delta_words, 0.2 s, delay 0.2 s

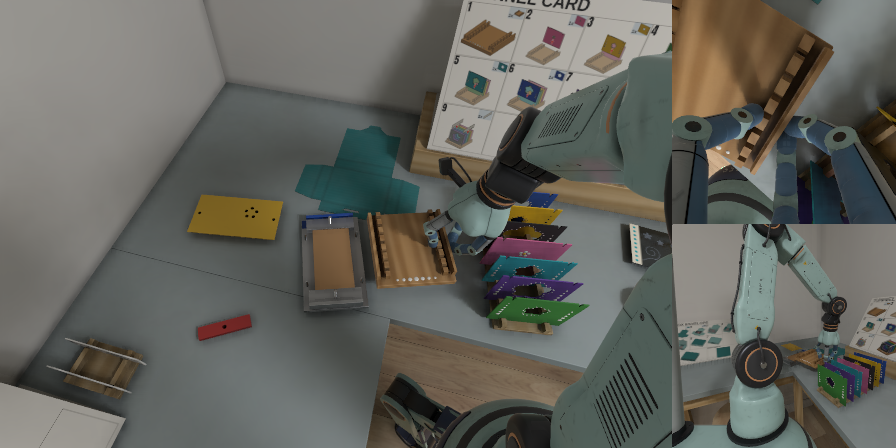R 206 570 342, -18 98 4, 98 17 5, 13, tips 0 -29 147, 5 5 146, -5 6 147. Base. Camera 638, 0 83 56, 100 0 0

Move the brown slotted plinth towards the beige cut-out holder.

R right 1 down 5 near 1 tipaway 0 open 4t500525489i476483480m526482477 B500500500
